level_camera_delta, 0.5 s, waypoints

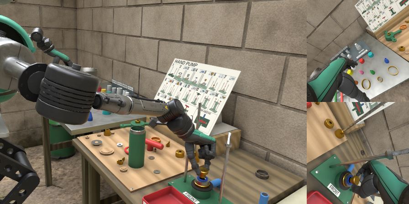R 176 409 717, 25 92 -30, 75 2 66, 15, tips 15 26 124, 15 68 125, 6 45 63, -10 43 56, -22 41 51. L -440 259 1294, 0 100 0, -81 0 -59, 96, tips 15 12 123, 21 -106 124, 4 -106 125, -12 -107 122, -28 -104 102. Camera 501, 2 27 96, 100 -6 0

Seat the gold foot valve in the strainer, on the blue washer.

R498512500499500500485t501510498i501490498m500500500r500500500l501499501 L499501499
